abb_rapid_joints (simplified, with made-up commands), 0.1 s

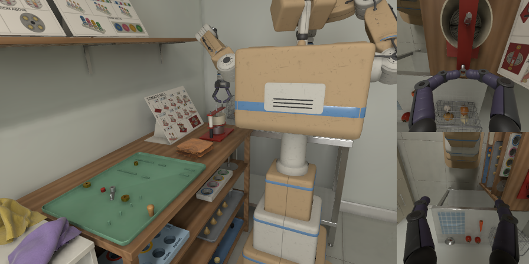R joints 141 -10 -100 90 -68 49 106, 284 14 329, 0 0 -100, 0 100 0, 126, tips 0 -74 146, 0 74 147. L joints -43 138 17 91 -53 32 45, 391 477 179, -3 0 -100, -12 99 1, 9, tips 0 13 129, 0 -12 130. Torso joints 543. Base. Camera -994 -112 518, 83 46 -33, 47 -88 -5
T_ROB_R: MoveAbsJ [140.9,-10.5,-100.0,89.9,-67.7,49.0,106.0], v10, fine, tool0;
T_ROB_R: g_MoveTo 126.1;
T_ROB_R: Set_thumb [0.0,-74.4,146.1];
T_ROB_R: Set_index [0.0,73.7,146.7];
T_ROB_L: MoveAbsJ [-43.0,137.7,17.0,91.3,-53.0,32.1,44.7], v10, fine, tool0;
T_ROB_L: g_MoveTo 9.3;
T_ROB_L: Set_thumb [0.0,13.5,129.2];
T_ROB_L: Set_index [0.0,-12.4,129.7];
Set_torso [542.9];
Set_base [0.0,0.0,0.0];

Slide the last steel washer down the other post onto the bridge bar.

T_ROB_R: Set_index [0.0,73.6,146.8];
T_ROB_L: MoveAbsJ [-43.5,137.4,17.0,91.6,-52.5,31.4,44.9], v40, fine, tool0;
T_ROB_L: g_MoveTo 0.0;
T_ROB_L: Set_thumb [0.0,11.1,127.9];
T_ROB_L: Set_index [0.0,-8.5,127.9];
Set_base [0.2,0.1,0.0];
